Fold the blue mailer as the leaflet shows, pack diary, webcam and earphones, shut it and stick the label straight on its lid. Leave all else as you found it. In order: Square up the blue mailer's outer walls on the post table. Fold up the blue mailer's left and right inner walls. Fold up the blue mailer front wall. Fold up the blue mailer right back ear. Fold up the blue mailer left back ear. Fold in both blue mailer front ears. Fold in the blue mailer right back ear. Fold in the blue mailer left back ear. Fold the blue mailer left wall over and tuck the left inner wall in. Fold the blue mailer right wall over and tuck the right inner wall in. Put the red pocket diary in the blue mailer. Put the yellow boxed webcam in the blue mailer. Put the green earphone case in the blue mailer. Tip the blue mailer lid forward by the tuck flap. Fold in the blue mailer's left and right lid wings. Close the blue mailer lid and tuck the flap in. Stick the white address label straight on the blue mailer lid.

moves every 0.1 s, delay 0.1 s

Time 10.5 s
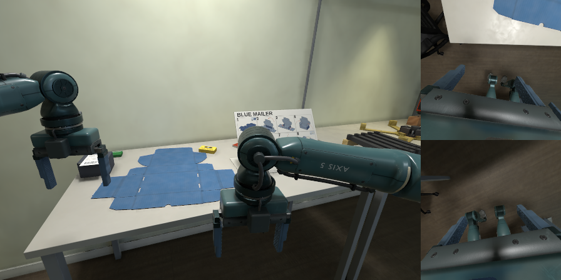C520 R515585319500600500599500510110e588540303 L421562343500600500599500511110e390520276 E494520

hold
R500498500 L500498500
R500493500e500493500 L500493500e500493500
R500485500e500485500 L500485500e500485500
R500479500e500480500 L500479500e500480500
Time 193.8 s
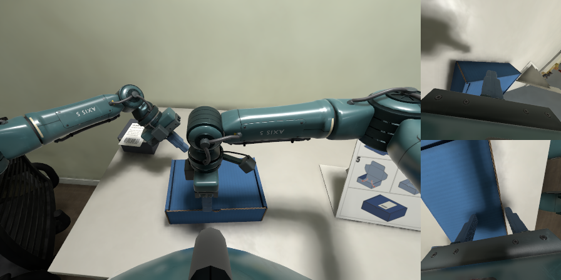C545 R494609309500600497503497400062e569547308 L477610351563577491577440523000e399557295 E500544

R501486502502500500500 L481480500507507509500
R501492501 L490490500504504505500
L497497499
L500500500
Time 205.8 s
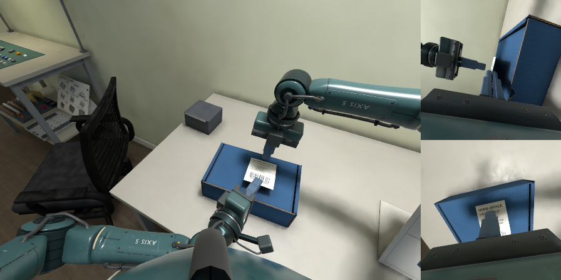C545 R535604337495600502593505462000e600542294 L527606319560510579493599492000e419597278 E500544

L497500502500506500500
hold
hold
hold
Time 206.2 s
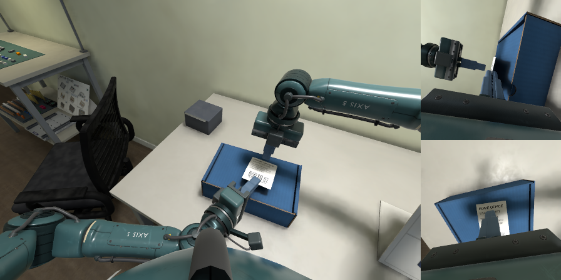C545 R535604337495600502593505462000e600542294 L526606320566511574493599492000e415594279 E500544

R500505501500500499500
R499510501499500497500
R499515501498500497500
R499517501499501497500
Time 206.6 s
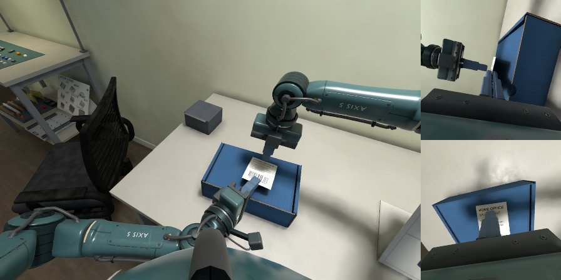C545 R535606338497600501593503462000e599542295 L526606320566510574493599492000e415594279 E500544

R499515500
R499510500500500499500
R500507500
R501506500
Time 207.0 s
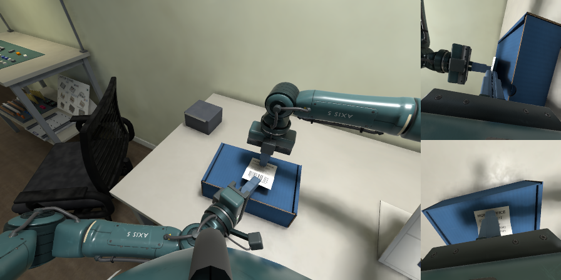C545 R535612338500600500592500462000e597545296 L526606320566511574493599492001e415594279 E500544

L500499499500500500497
hold
hold
hold
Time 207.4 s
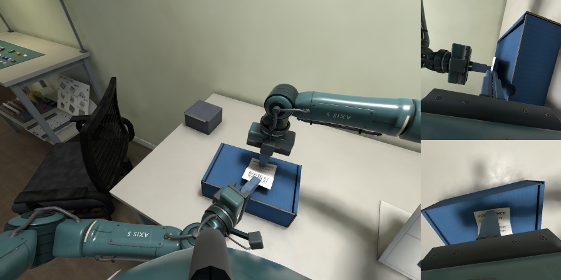C545 R534613338500600500593500462000e597545296 L526607320566511574493599491000e415594280 E500544

hold
L500500500500500500500
hold
hold
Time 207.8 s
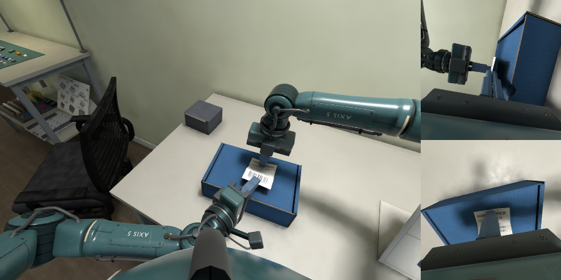C545 R535613338500600500593500462000e597545296 L526607320566511574493599491000e415594280 E500544

hold
L500500500500500500500
hold
hold
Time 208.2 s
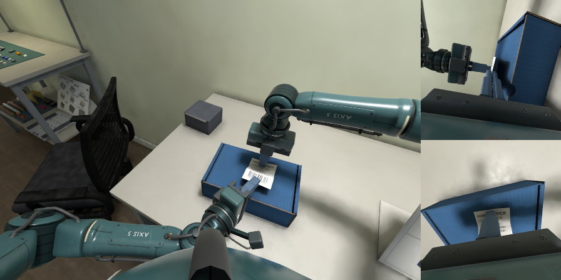C545 R535613338500600500593500462000e597545296 L526607320566511574493599491000e415594280 E500544

hold
L500500500500500500512
hold
R501503501
hold
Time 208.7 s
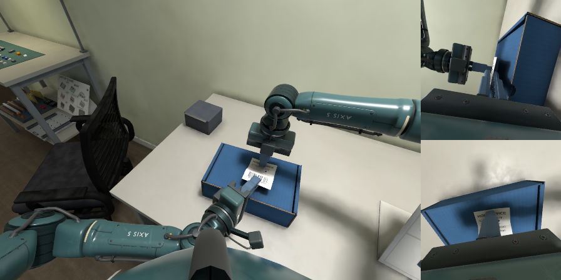C545 R535613338500600500593500462000e597545296 L526606320566511574493599491006e415594280 E500544

hold
L499499499501500500500
L496498496
L493498491
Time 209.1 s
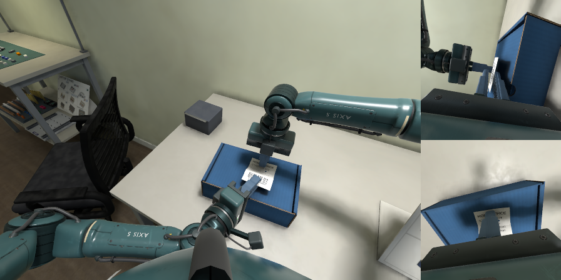C545 R535613338500600500593500462000e596545296 L526606320566511574493599491013e415594279 E500544

L489498488
L486494483500501500500
L484490483
L487485487
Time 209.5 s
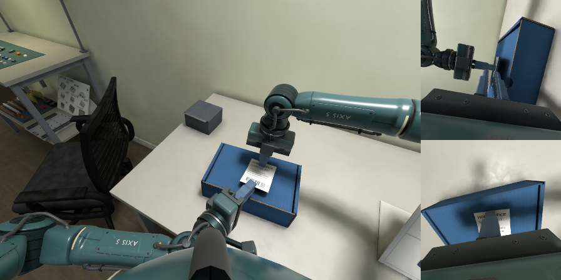C545 R534613338500600500593500462000e596545296 L522605314566511574493599492012e410594277 E500544

R501502499 L490479490
R500496496 L494475493e495492506
R497491489 L496475496e499492509
R492492482 L498485498e500495505
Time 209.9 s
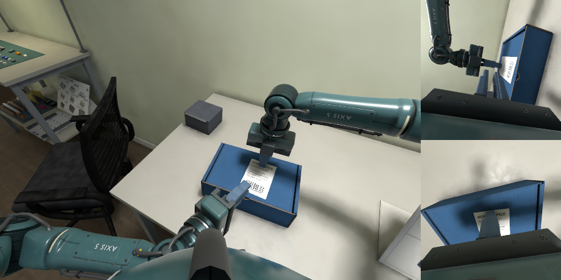C545 R534612337500600500592500462000e597545296 L517596309566511574493599492012e405592276 E500544

R490499478
R494506484
R497510492
R499508498
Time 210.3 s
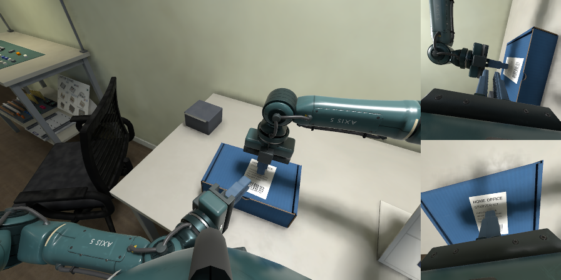C545 R531611329500600500592500462000e598545295 L516592309566511574493599492012e405590278 E500544

R499504500
R500503500 L500500500
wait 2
R499502499
R498496495
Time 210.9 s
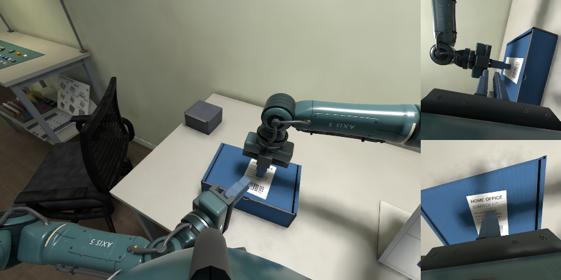C545 R531613329500600501592500462000e598546295 L516592309566511574493599492012e405591278 E500544

R495490489
R492491483
R491499478
R494507484
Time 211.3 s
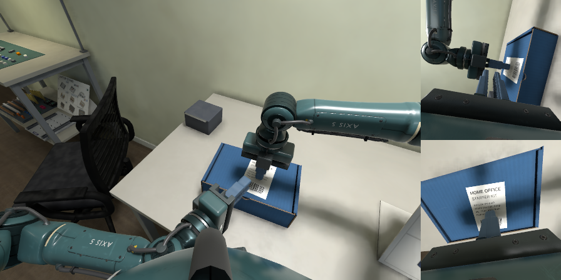C545 R529610324500600500592500462000e598544295 L516592309566511574493599492012e405591278 E500544

R497510493
R499508497
R500505499
R500503500
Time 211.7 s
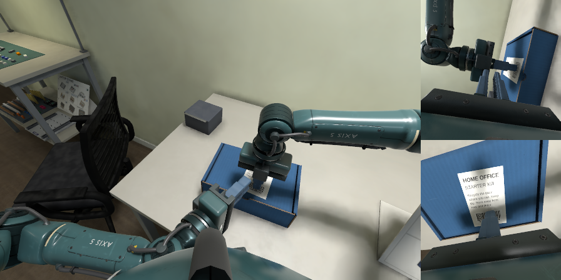C545 R527613319500600500592500462000e598546295 L516592309566511574493599492012e405591278 E500544

hold
hold
R500491500499500500540 L494497504500500500540
R502477499499500500540 L488493509500500500540
R513462495500500500540 L486491510500500500540
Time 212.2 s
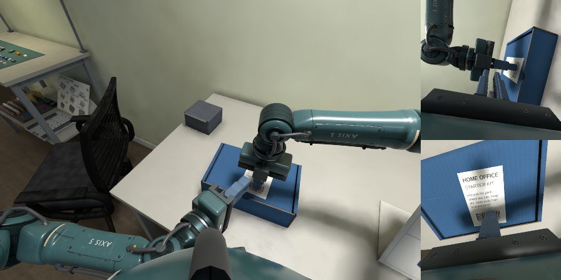C545 R527612319500600500592500462000e598546295 L515592309566511574493599492014e404590278 E500544

R525455490500500500540 L487491510500500500536
R531455486500500500540 L487491510
R533458486500500500533 L486491510
R528466488 L486492511
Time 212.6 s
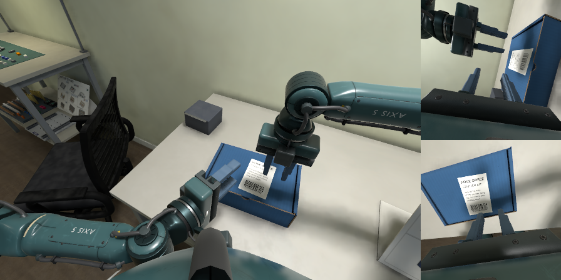C545 R536594315500600500592500462036e607537288 L509588314566511574493599492051e397584278 E500544

R520476491 L487492510
R510488496e507492491 L492495506
R503497499
hold
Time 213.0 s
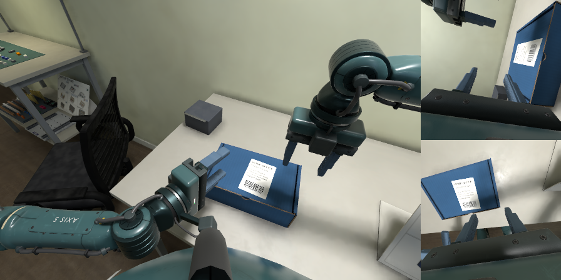C545 R545583312500600500592500462060e614533280 L504584318566511574493599492060e392580277 E500544

hold
hold
hold
hold
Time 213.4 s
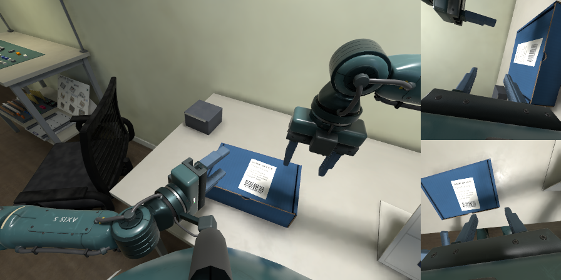C545 R546582311500600500592500462060e614532280 L504584318566511574493599492060e392580277 E500544

hold
hold
hold
hold
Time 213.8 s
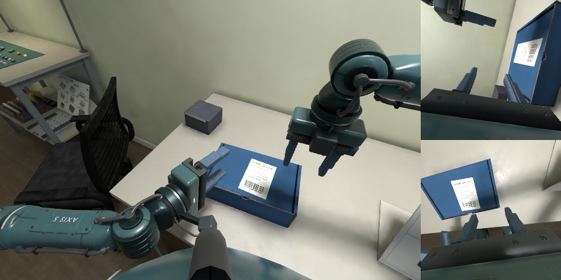C545 R546582311500600500592500462060e614532280 L504584318566511574493599492060e392580277 E500544

done
